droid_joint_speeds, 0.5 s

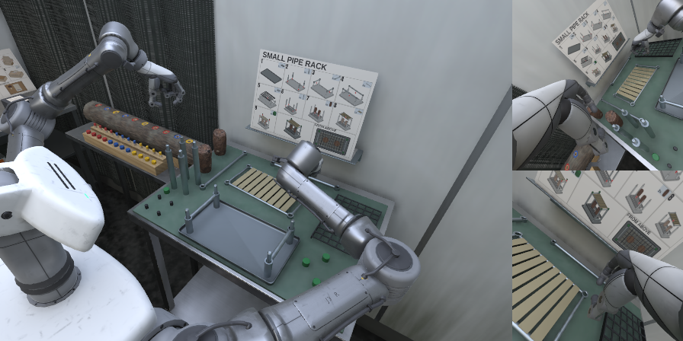R joints 76 49 -67 101 46 -71 68, 770 -121 122, 15 1 -99, 98 10 15, 11, tips 17 31 122, 18 70 124, 7 47 80, -11 43 71. L joints 74 78 -29 108 96 -89 22, 608 333 336, 0 0 -100, -88 48 0, 21, tips 16 -25 122, 17 -77 124, 6 -47 80, -11 -44 72. Torso joints 665. Base. Camera -2 -364 745, 69 40 -60, 52 -85 4

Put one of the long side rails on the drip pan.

[0.00, -0.41, -0.17, -0.47, -0.28, 0.08, 0.21, 0.90, 0.000, 0.000, 0.000, 0.000, 0.000, 0.000, 0.000, 0.000, 0.000, 0.000, 0.000, 0.000, 0.01, 0.00, 0.00, 0.00, 0.00, 0.00, 0.00, 0.80, 0.000, 0.000, 0.000, 0.000, 0.000, 0.000, 0.000, 0.000, 0.000, 0.000, 0.000, 0.000, -0.001, 0.000, 0.000, 0.000]
